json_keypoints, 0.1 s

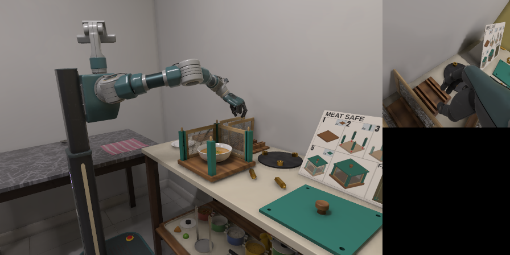R 710 -275 205, 29 12 -95, 40 -92 1, 24, tips 15 27 124, 24 66 125, 7 67 126, -10 41 66, -21 39 60. Base. Camera -255 -1238 476, 54 81 -24, 82 -56 -5
{"arm": {"points": [675.5, -289.2, 319.3, 701.4, -254.4, 205.3, 719.1, -294.8, 205.5], "thumb": [14.9, 27.3, 124.2], "index": [24.3, 66.4, 125.4], "middle": [6.7, 66.6, 125.6], "ring": [-9.7, 40.6, 66.1], "little": [-21.1, 39.4, 59.7]}, "base": [0.0, 0.0, 0.000]}

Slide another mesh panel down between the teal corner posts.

{"arm": {"points": [694.8, -270.0, 313.5, 725.7, -239.2, 199.6, 736.6, -282.4, 199.5], "thumb": [15.0, 26.8, 124.1], "index": [24.2, 66.0, 125.3], "middle": [6.6, 66.2, 125.5], "ring": [-9.7, 40.6, 65.8], "little": [-20.8, 39.4, 59.5]}}
